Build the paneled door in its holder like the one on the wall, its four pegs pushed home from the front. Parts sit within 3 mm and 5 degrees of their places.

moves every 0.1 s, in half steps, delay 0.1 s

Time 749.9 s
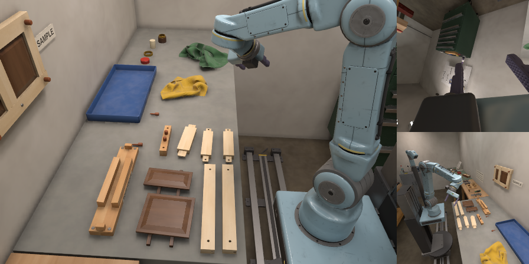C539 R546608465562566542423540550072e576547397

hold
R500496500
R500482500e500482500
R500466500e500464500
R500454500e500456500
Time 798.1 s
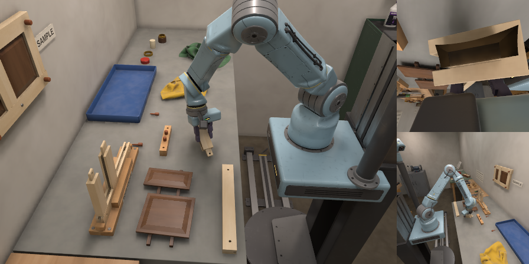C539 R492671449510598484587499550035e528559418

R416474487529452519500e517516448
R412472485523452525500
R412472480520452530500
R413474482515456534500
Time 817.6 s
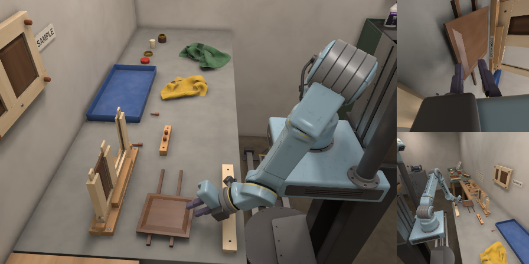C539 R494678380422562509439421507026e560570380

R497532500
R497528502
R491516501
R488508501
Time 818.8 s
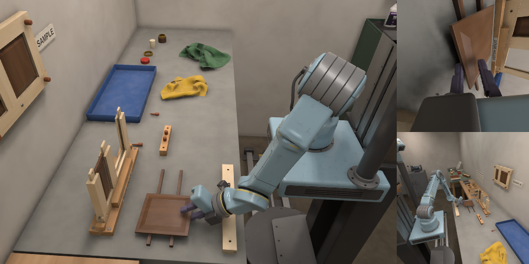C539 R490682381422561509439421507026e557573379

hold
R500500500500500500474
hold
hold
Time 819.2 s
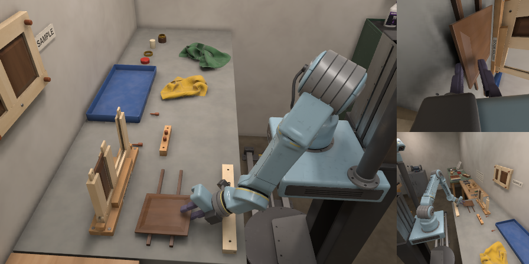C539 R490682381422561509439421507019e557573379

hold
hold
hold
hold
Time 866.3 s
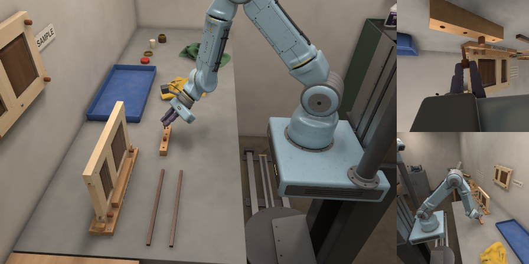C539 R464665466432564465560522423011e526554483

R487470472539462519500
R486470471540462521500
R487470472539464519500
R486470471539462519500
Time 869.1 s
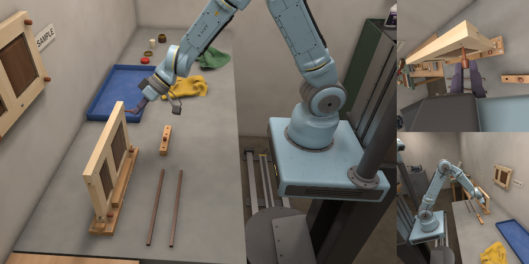C539 R447637439434566464504550586011e536542455

R487500502
R487498502500500497500
R486498501500500493500
R486498501500500490500
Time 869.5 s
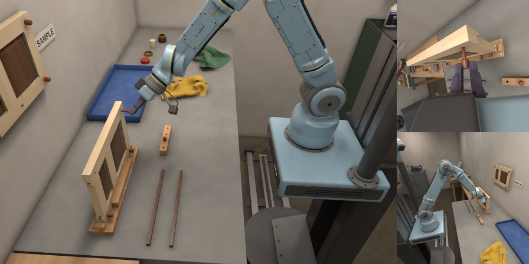C539 R444637439436568464505550586011e535543456

R486498501500500490500
R486498501500500490500
R484498502500500493500e489506505
R478500501499500496500e486510505
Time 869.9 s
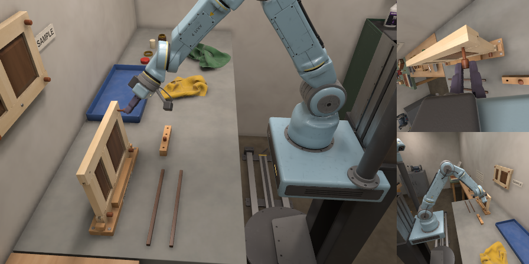C539 R441636439440572464508550586011e533544457

R471502501
R467504502
R467504502
R478502501
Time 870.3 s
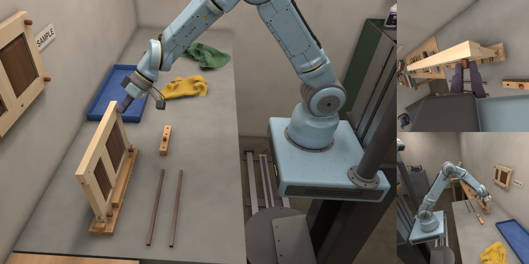C539 R436637440442573464509550586011e529547457

R486502501
hold
hold
R500502500
R512500499
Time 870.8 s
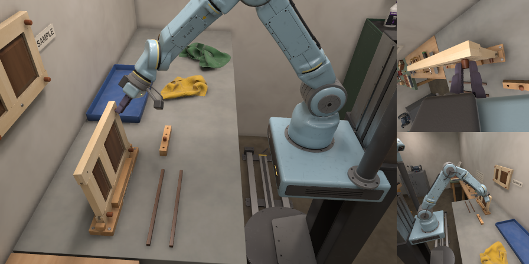C539 R435637440442573464509550586011e529547457

R516500498500500507500
R519502499501500512500
R522502499501500514500
R522502499499500513500e513490511
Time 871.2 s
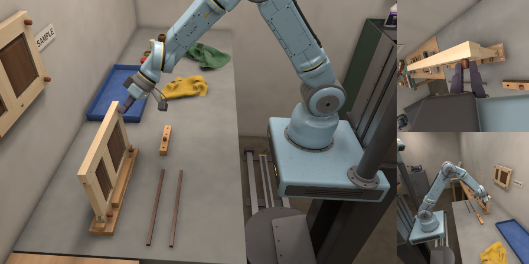C539 R438637439438570464507550586011e531546459

R514500499500500507500e508494504
R507500500e506496501
R502500499e502500499
R497500500500500500513
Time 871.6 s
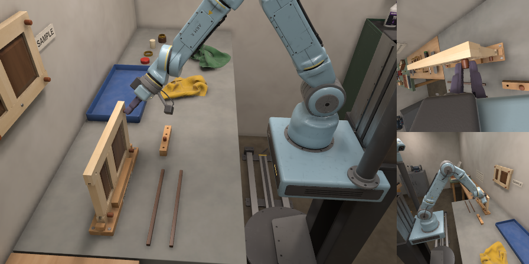C539 R442637439434566464504550586011e533544461

R497498500
R502496499
R514488502
R527482507499502498500
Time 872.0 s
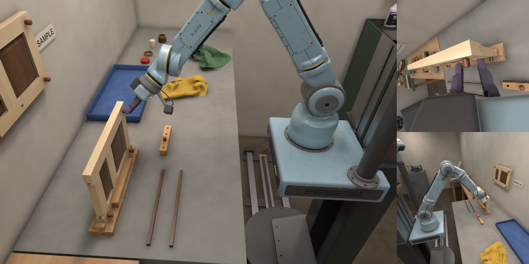C539 R441636439434566464504550586024e533544460

R538488515494508492500
R540502518487512485500
R531520522478520474500
R522534524471526467500
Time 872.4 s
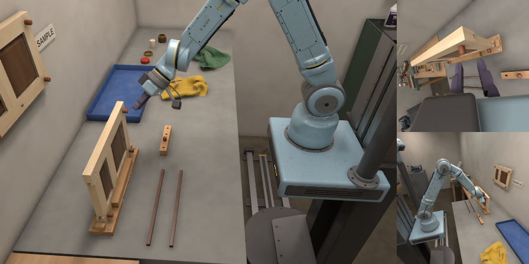C539 R450635442437569464514556582024e539541463

R518542524469528463500
R518540524470528462500
R518540524470530462500
R519540523469530463500
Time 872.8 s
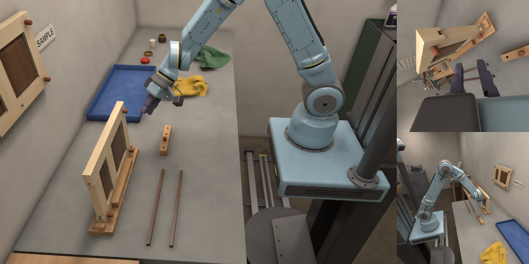C539 R454643448449576460546564562024e534544466

R519540523469530463500
R518538524470528465500
R516538523469528463500
R516536523469528463500
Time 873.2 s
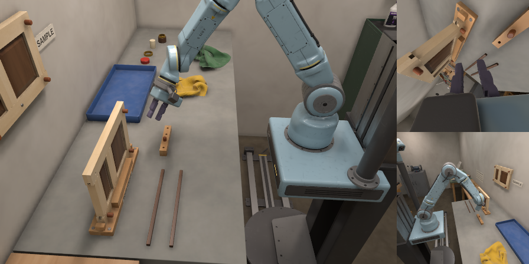C539 R458652453460578452574559534024e528549469

R516536523470528462500
R516538523470528462500
R518538524469530463500
R516536523470528465500
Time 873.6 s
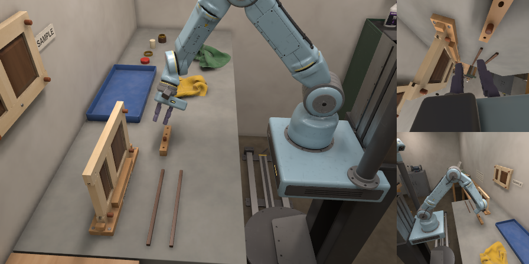C539 R461660458470575441592539504024e522555474

R515534521471528467500
R513532518474526467500
R510528510477522472500
R504524502481518477500
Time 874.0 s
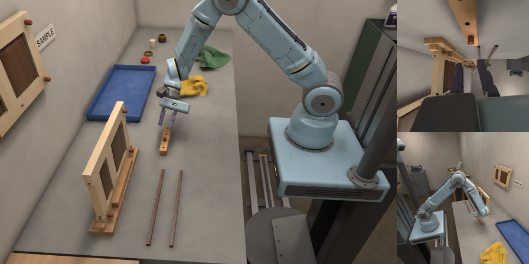C539 R464667462475569432597513479024e516563480

R501518494487512485500
R501514494490508490500
R499506496
R499502498499502498500
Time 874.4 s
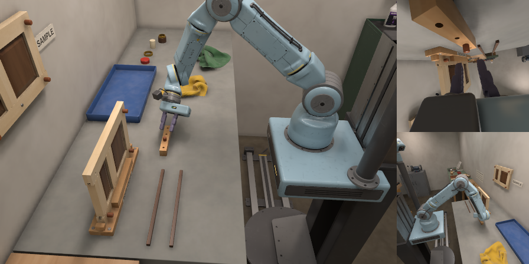C539 R465671461477564427595500470024e514566481

hold
hold
R498506497
R496514491
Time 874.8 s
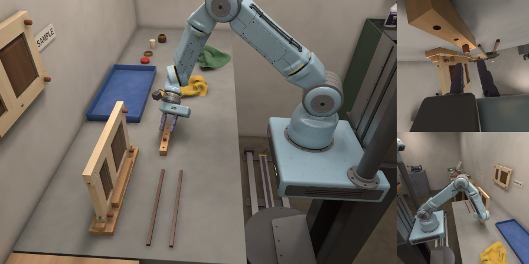C539 R465671461476565427595500469024e514567481

R495524486
R496528488
R499524491
R503514493
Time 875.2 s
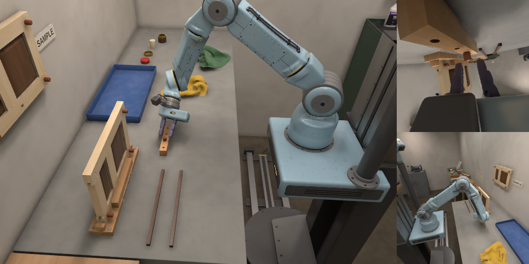C539 R464676458476564427595500469024e511570481

hold
hold
hold
R500500500500502500476
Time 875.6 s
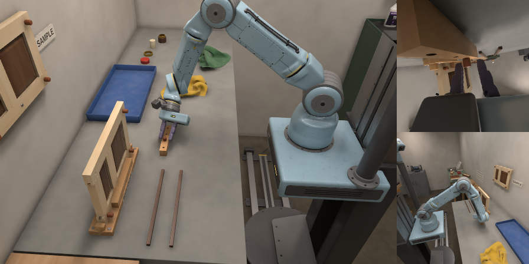C539 R464677458476565427595500469024e511571481

hold
hold
hold
hold
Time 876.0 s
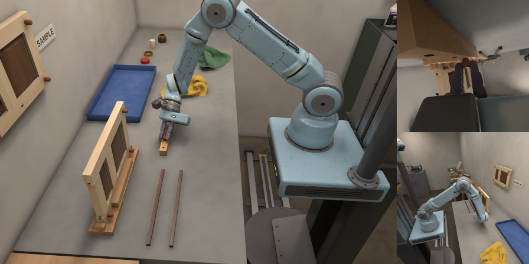C539 R464677458476565427595500469012e511570480

hold
hold
hold
R497488502
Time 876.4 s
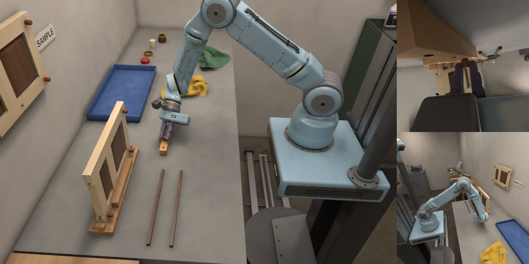C539 R464677458476565427595500469011e511570480

R497478502
R498468501500500503500
R497464500501498502500
R498464497506494505500
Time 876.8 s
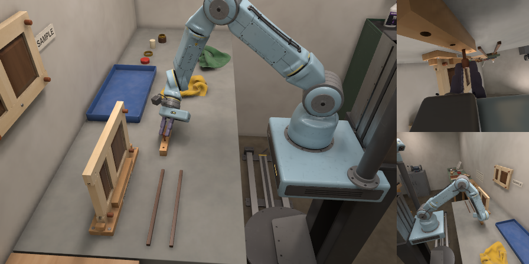C539 R464671458476565428595501469011e513566479

R498470487514486509500
R496474464523478515500
R491476440531470522500
R489476424536466526500
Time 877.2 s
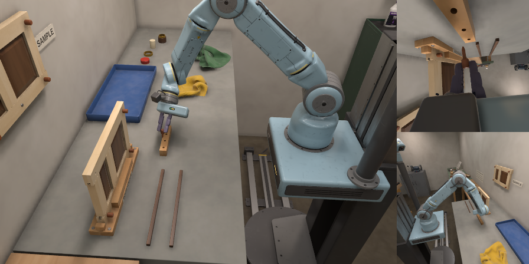C539 R463665450479573435598515486011e517559470

R488474422538466525500
R487472421538464525500
R484470420539464526500
R485472422539464526500
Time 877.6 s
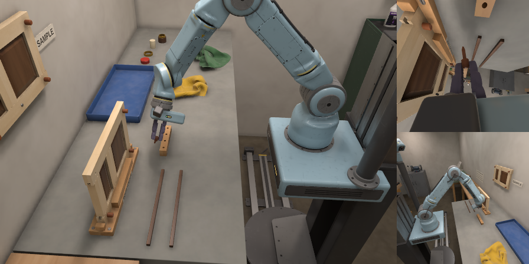C539 R460659433479585452592533519011e523552453

R485472422539464526500
R484472420539464526500
R484470420537464527500
R484470420537464527500
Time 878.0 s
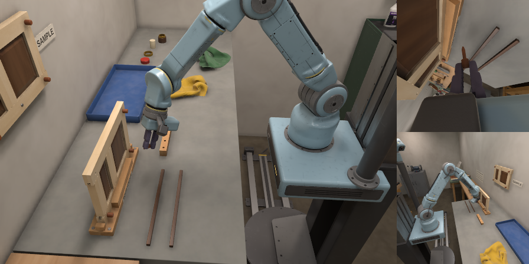C539 R457653416472592471575540553011e531549436

R482468421539464526500
R482468421538466525500
R484468420538466525500
R483470419539464526500
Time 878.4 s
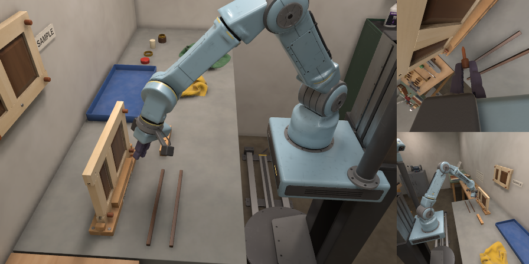C539 R453646398460591488549532581011e539551416

R482470421539464526500
R482470424536466526500
R483470426535468524500
R481476440530472520500
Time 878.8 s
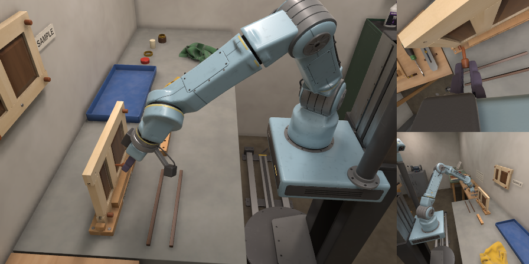C539 R450639381444583500520514597011e548557398

R479484458525476517500
R476494480517484513500
R478500494511488509500
R486502501506494505500
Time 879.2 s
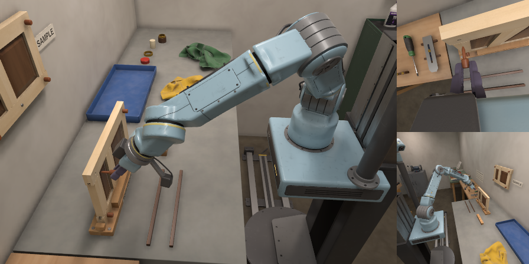C539 R445638375436577503505501600011e549562392

hold
hold
R496504498
R491504494
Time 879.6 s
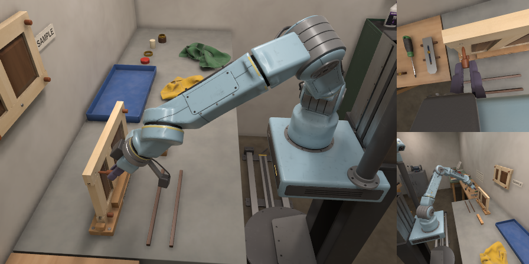C539 R444638375435576503505500600011e549562392

R488504497
R487500499
R487498502499500496500
R486498501500500493500
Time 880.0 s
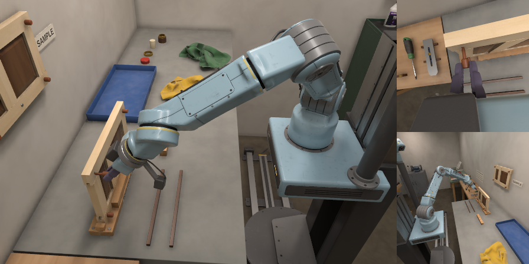C539 R442638375436577503505500600011e546564392

R486498501499500491500
R486498501499500491500
R486498501499500491500
R484498502499500491500
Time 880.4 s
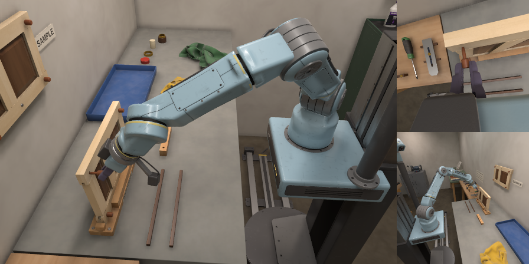C539 R439638375442581503505501600011e541565395

R478500501501500494500
R471504501
R467506502
R467504502
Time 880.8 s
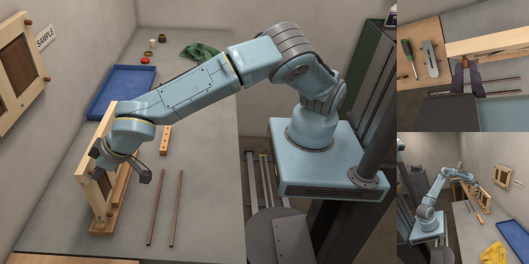C539 R434638375444583503505500600011e536568396

R477504502
hold
hold
R498502501
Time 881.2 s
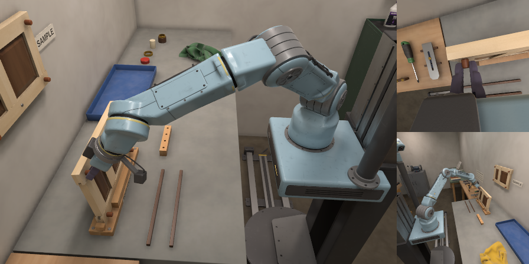C539 R432638375444583503506500600011e535569397

R510502500
R516502498500500507500
R519504499501500512500
R519504499501500512500
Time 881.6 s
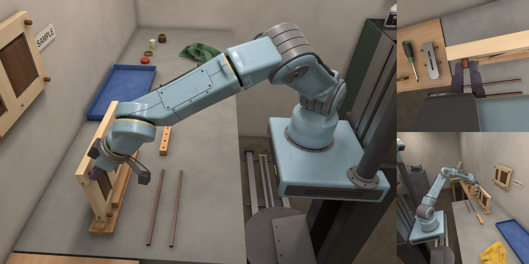C539 R435638375440580503505500600011e539567395

R519504499500500510500
R514502499500500507500
R510502500
hold
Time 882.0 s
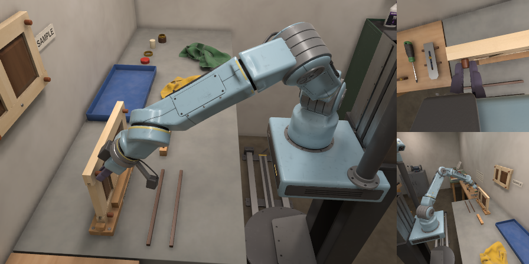C539 R438638375435576503505500600011e544565392

R497500500499500498513
hold
R500500497
R512490496
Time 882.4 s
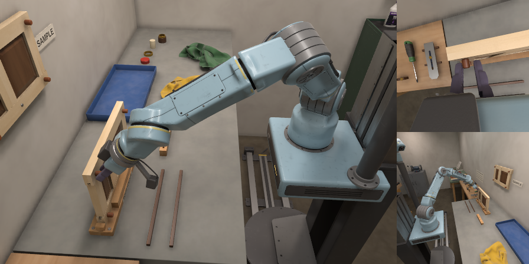C539 R438638375436576503505501600024e543565393

R526478496
R544462495
R558452495500500500540
R561444495500500500540
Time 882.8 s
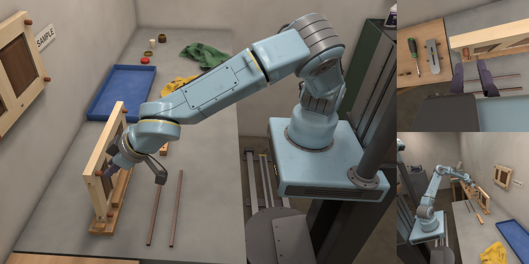C539 R447631374435576503505500600025e552559393

R558440498500500500540
R549444499500500500539
R539456499
R526468498
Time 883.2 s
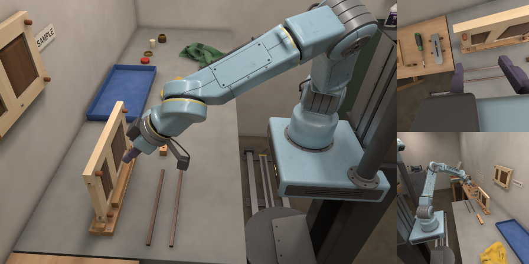C539 R458619373435576503505501600072e563551396

R518478497
R509490499
hold
R498500501
